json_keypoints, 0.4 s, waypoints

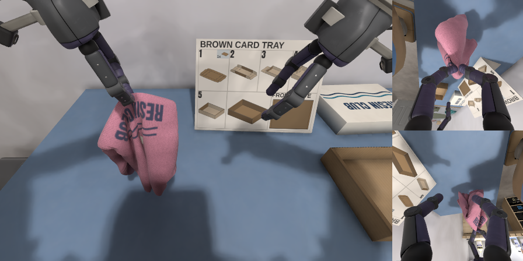R 357 -128 1076, 14 38 -91, -93 37 2, 58, tips 0 -37 146, 0 37 147. L 349 109 1090, 10 -23 -97, 93 37 0, 0, tips 0 10 144, 0 -6 142. Base. Head 0 45. Camera 116 0 1244, 70 0 -71, 0 -100 0
{"right": {"points": [340.3, -173.5, 1186.1, 392.7, -141.8, 1075.8, 320.4, -113.4, 1077.0], "thumb": [0.0, -37.5, 146.3], "index": [0.0, 36.8, 146.9]}, "left": {"points": [337.1, 136.6, 1206.6, 358.0, 113.2, 1090.4, 339.4, 105.7, 1090.3], "thumb": [0.0, 9.7, 143.6], "index": [0.0, -6.0, 142.4]}, "base": [0.0, 0.0, 0.000], "head": [0.002, 0.786]}

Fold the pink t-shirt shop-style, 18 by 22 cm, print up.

{"right": {"points": [346.8, -144.2, 1199.5, 393.8, -95.8, 1092.5, 315.1, -82.3, 1093.9], "index": [0.0, 37.8, 147.0]}, "left": {"points": [344.3, 116.9, 1202.1, 359.8, 87.6, 1086.3, 340.1, 84.2, 1086.3], "thumb": [0.0, -16.0, 128.2], "index": [0.0, 27.5, 119.1]}, "base": [0.0, -0.2, 0.000], "head": [0.006, 0.785]}
